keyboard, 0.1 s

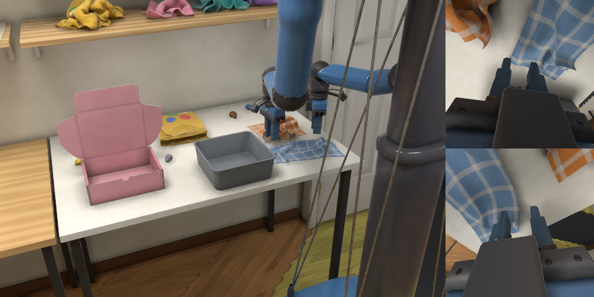R 331 742 1502, 0 100 0, 4 0 100, 32. L 158 741 1453, 0 100 0, 46 0 -89, 27. Base. Camera 1584, -1 48 88, 100 3 0

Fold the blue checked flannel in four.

R> f5 L> f5 e2 x1
